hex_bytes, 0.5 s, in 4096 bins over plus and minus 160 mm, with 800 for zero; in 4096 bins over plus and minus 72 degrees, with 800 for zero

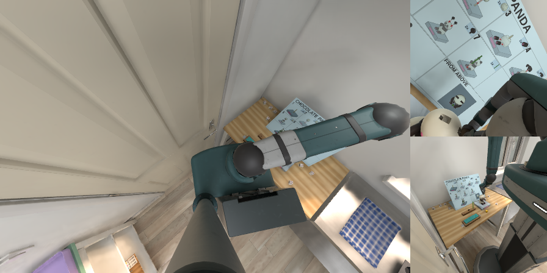R 611 878 208, 18 96 -19, 85 -6 52, 0, tips 15 37 125, 16 55 126, 7 44 68. Base. Camera 1027, 0 93 36, 100 0 0

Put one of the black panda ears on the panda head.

80B7FE835800800800FF9800800800800800800800800800800800800
